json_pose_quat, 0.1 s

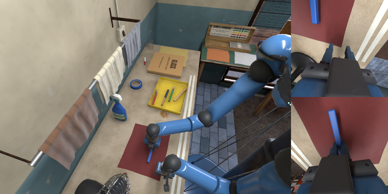R 523 37 875, 0 0 -100, 100 -3 0, 15. L 438 186 897, 17 0 -99, -98 3 -17, 40. Base. Camera 449 448 1845, 18 -64 -75, -97 -26 -1
{"right": {"position": [0.523, 0.037, 0.875], "rotation": [0.001, -0.718, -0.696, 0.001], "gripper": 0.015}, "left": {"position": [0.438, 0.186, 0.897], "rotation": [0.062, -0.695, 0.714, -0.061], "gripper": 0.040}, "base": [0.000, 0.000, 0.000]}

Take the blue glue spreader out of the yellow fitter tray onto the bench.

{"right": {"position": [0.522, 0.040, 0.869], "rotation": [0.001, -0.718, -0.696, 0.000], "gripper": 0.000}}
